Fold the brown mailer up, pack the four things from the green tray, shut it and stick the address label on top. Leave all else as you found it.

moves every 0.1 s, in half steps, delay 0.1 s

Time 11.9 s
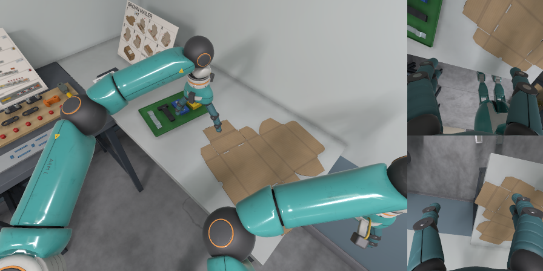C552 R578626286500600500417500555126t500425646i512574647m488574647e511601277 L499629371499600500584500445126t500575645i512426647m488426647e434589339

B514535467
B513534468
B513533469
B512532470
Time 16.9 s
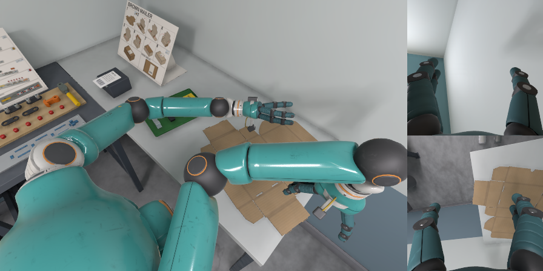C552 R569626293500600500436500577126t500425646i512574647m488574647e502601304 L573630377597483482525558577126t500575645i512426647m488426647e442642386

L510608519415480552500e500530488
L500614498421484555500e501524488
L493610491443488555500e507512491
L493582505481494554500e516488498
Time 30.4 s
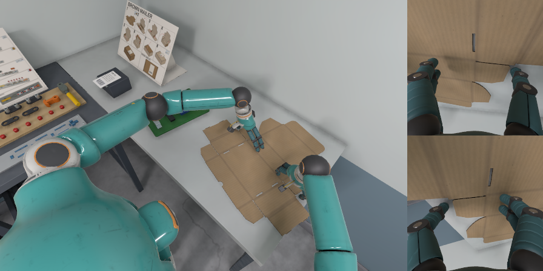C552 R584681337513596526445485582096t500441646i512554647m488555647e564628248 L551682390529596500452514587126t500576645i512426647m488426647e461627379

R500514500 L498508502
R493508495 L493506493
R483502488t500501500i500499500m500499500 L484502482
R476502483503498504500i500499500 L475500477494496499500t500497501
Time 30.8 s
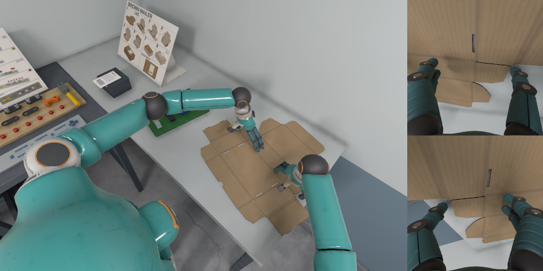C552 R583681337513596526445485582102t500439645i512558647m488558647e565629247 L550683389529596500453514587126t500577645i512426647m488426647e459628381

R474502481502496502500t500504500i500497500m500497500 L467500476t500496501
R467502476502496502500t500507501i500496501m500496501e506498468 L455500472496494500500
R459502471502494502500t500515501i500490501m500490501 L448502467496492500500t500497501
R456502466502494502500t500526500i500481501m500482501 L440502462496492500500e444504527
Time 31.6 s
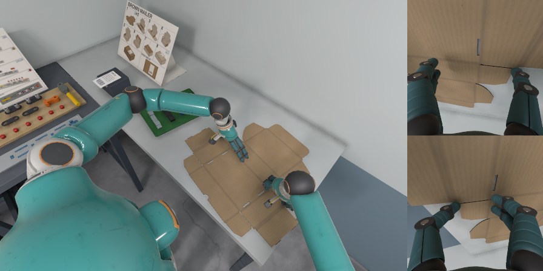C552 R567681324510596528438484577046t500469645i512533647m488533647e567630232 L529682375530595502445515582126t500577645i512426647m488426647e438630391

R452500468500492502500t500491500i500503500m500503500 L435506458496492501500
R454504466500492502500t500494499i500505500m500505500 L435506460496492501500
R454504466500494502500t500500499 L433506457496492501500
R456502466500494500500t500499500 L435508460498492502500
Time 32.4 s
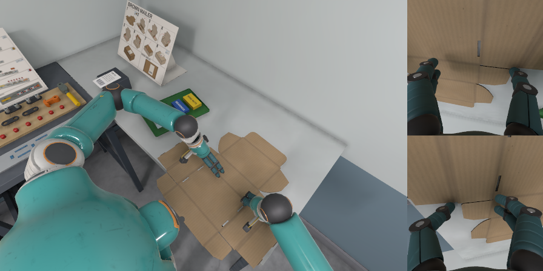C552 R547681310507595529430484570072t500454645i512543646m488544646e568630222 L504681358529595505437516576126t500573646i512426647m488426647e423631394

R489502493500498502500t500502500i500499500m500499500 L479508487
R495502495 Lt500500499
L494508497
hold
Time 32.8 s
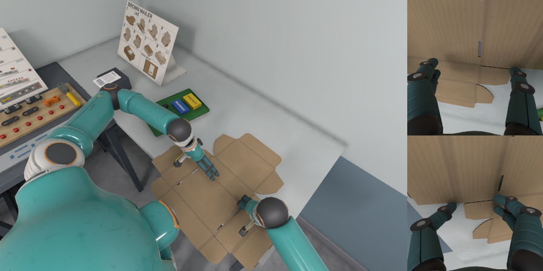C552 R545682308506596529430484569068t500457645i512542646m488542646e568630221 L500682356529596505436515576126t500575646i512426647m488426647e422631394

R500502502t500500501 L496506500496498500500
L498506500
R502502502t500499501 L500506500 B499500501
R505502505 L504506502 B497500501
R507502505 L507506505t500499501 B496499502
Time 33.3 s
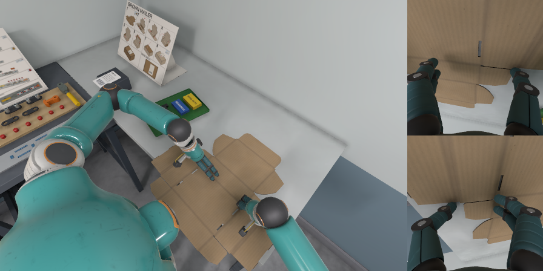C552 R545681308506596528430484569069t500456646i512542646m488542646e567630222 L500682356529596505436515575126t500575645i512426647m488426647e421631394

R509502505502502500500 L511506505 B494499503
R515504506 L515506508496500500500 B492499504
R517504508 L517506508496502500500t500499501 B491499505
R519504510500502500500 L521506511 B490498505
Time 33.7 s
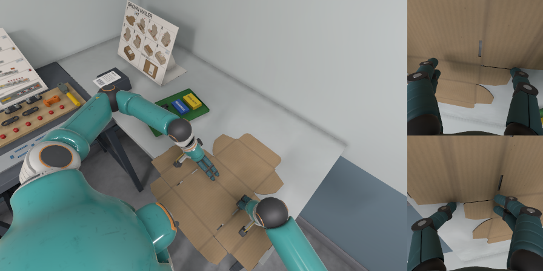C552 R545681308506596529429484569068t500457646i512542646m488542646e566630221 L500682356529596505436515575126t500575645i512426647m488426647e420631391

R521504511t500499500 L523506513498502500500 B488498506
R525504511502504500500 L527506513 B487498507
R525502511 L529506514496502498500 B486498507
R527504511502504502500 L530506516496502498500 B485498507
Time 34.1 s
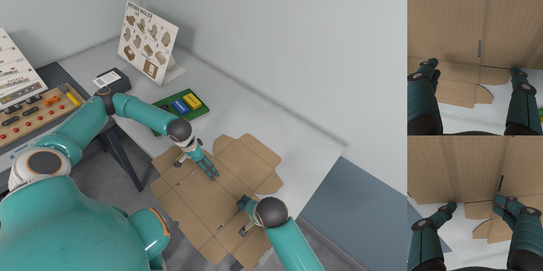C552 R545681308506596529430484569069t500457646i512542646m488542646e563630220 L500682356528596505436515575126t500575646i512426647m488426647e417631385

R529504512 L530506516496502500500 B485498507
R527504511500504500500 L530506516498504500500 B485498508
R529504512500504500500t500498499 L532506516 B484498508
R529504512 L532506516496502498500 B484498508
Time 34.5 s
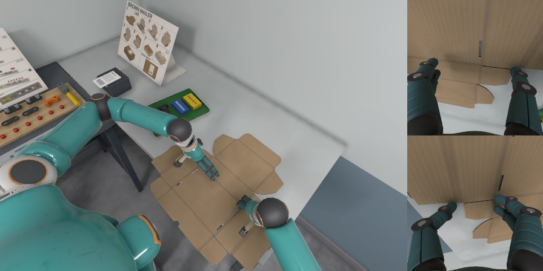C552 R545681308506596528430484569068t500457646i512542646m488542646e559629219 L500682356528596505436515575126t500575646i512426647m488426647e414631379

R527502511500504500500t500497500 L532506516496502498500 B484498508
R527502513 L532506516498502500500 B485497508
R525502511502504500500 L529506514498502500500 B486497507
R525502509 L529506514496502500500 B487498506
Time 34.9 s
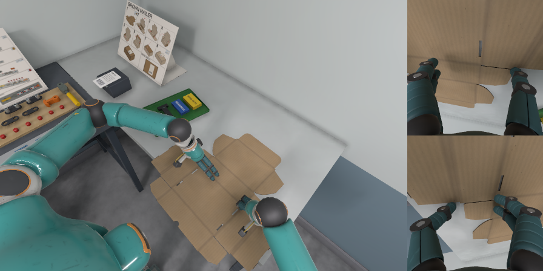C552 R545681308506596528429484569069t500456645i512542646m488542646e556629218 L500682356528596505436515575126t500575646i512426647m488426647e412631372

R523504509500502502500 L527506511496502498500 B487499506
R521504511500502502500 L523506511498502498500t500497501 B489499506
R517504508500502500500 L519506510 B490498505
R515504506500502500500 L517506508 B491498504
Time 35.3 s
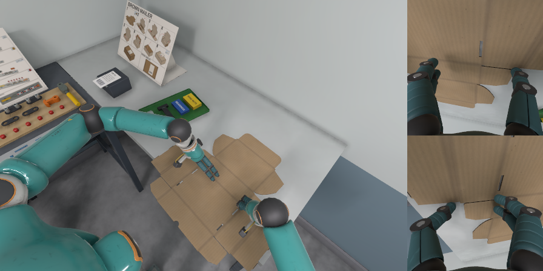C552 R545681308506596529429484569070t500455645i512542646m488542646e553629217 L500682356529596505436515575126t500576645i512426647m488426647e411631367

R514504504500502500500 L515504506496500500500 B493499504
R510504503 L512504503t500497501 B495500503
L508506503t500496501 B497500502
R504504502t500500501 L504506502498500500500
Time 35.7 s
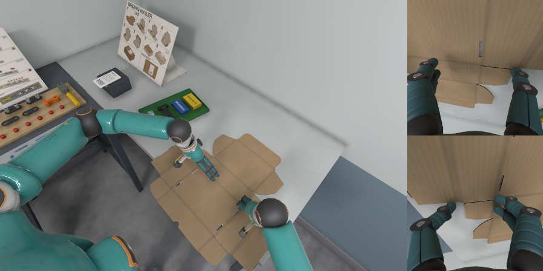C552 R545681308506596528429484569070t500455645i512542646m488542646e551629217 L500682355529596505436516575126t500576645i512426647m488426647e410631364

hold
hold
hold
R515462496507504505500i500499500m500499500 L487482478502500500500
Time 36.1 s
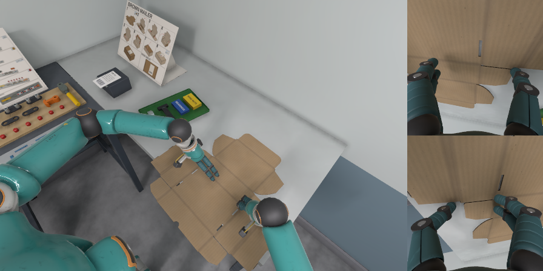C552 R545681308506596528429484569070t500455646i512542646m488542646e551629217 L500682356528596505435515575126t500575645i512426647m488426647e410631364

R531428494519508512500t500504499i500496500m500496500 L471468454
R544428500537516525500t500510499i500492500m500492500 L466476435504498500500t500499501
R547454508552524537500t500514498i500489499m500489499 L461500425506496503500t500502500
R555464515559528542500t500499500i500502500m500501500 L462510419508498503500
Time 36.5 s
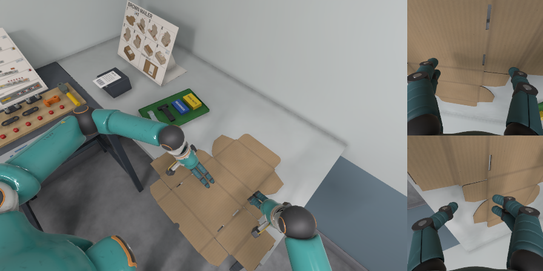C552 R554667309495586551443455569055t500464645i512535646m488536646e553628204 L493678342527596509434512575126t500573646i512426647m488426647e409630365

R556466517561528542500t500495501i500504501 L464508419508498503500
R556466517562528540500i500506501 L462508419508498503500
R554468517560528540500t500498500i500502500m500502500 L462508419508498503500
R550476520556526537500 L462510421507498505500
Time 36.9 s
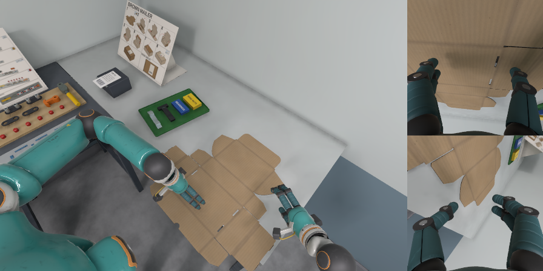C552 R565659313487550585477415547063t500459646i512539647m488539646e549640193 L485679324526595516433506574126t500575646i512426647m488426647e413632363

R547492526550524535500t500501500i500499500 L463512423505498505500
R535530539533516522500t500504500i500497500m500497500 L473514440504498502500
R522566549515508508500t500501500i500499500m500500501e473556553 L483518462504498502500e526500489
R511572540m500499500 L490524483e513498496
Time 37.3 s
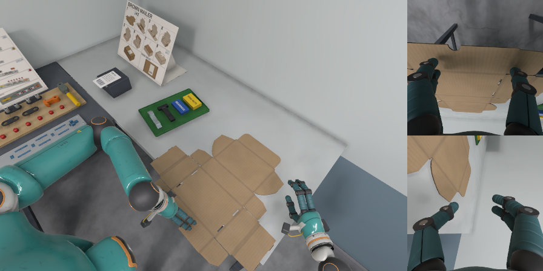C552 R574663321492525597498403525059t500462646i512538647m488538646e542656200 L479682311524595520432501573126t500575646i512426647m488426647e421635359

R503558523502500500500 L497526494
R499536508 L498530498
R498512502 L498528500
R493502509 L500522500
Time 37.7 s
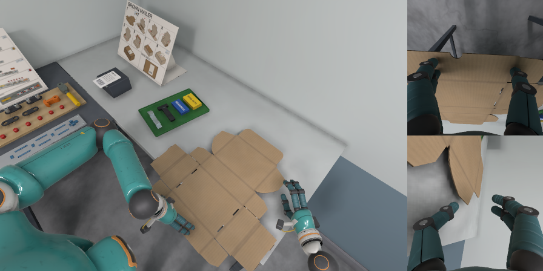C552 R574671324491524597498403524060t500461646i512538647m488538646e539660204 L478688310523595520432501573126t500575646i512426647m488426647e421637358

R481502520 L500518500
R467500538 L500512500
R453500551 Lt500500499
R447500556
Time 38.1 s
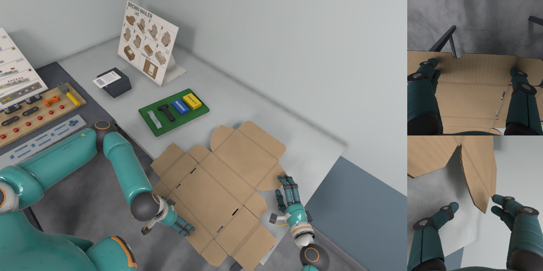C552 R567671332491524597498403524060t500461646i512538647m488538646e539661208 L478690310523595520432501573126t500575646i512426647m488426647e420639358

R451502552
R458500545e503490527
R472500533e506488519 Lt500500501
R486500516e503494510
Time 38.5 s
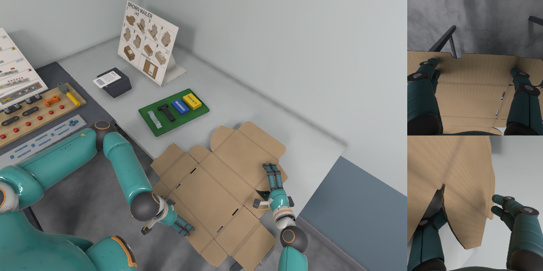C552 R558671342491524597497403523060t500461646i512538647m488538646e539659214 L478690310523595520432501573126t500576645i512426647m488426647e420639358

R496504503498500502500e500502502 Lt500499501
hold
hold
L511466507505500491500
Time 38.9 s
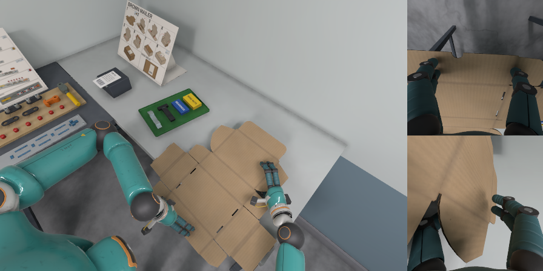C552 R557672342491524597498403524060t500461646i512538647m488538646e539660215 L478690310523595520432501573126t500576645i512426647m488426647e420639358

L524438515512500481500
L547448526519500476500
L568476535524498473500
L582488538524498471500
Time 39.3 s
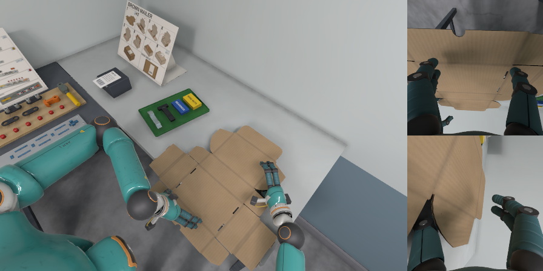C552 R557672342491524597498403524060t500460646i512538647m488538646e539660215 L488680316538586533432503573126t500575646i512426647m488426647e424633358

L580494538524500471500
L565502530519500476500
R500498500t500501500 L544512522512500483500
R500496500 L523522513
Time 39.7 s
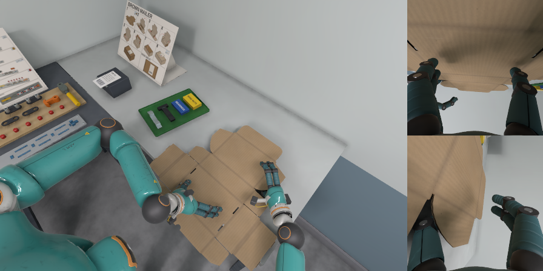C552 R558671342491524597498403524060t500461646i512538647m488538646e539660215 L503680323552573545432504573126t500575646i512426647m488426647e427634356

R498492498502496500500 L509528505502500496500
R493472491506486501500 L504526502
R488448482510476501500 L500526502
R481438473512468501500 L500526504
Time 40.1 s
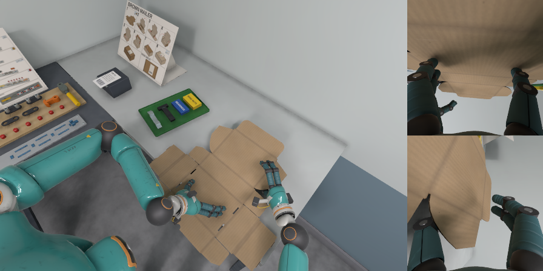C552 R555665340482520596496402520061t500460646i512538647m488538646e538660215 L504683324554571546432505573126t500577645i512426646m488426647e427636355

R474434468514466500500
R467438462518466488500
R457446456519468476500 Lt500497501
R451458454520470466500e503500474
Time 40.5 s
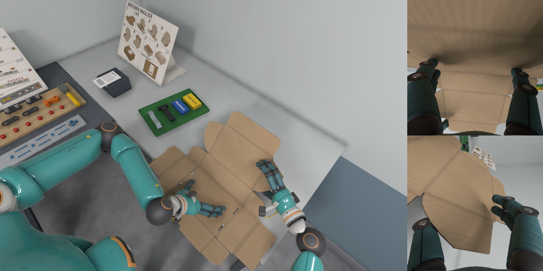C552 R547652331459511591484401505062t500459646i512538647m488538646e538661213 L504683324554571545432505573126t500577645i512426646m488426647e426637355

R445470453525472459500t500503499e500504472
R444480451528474453500
R442490448529474449500 Lt500496502
R440502448525478445500t500503500
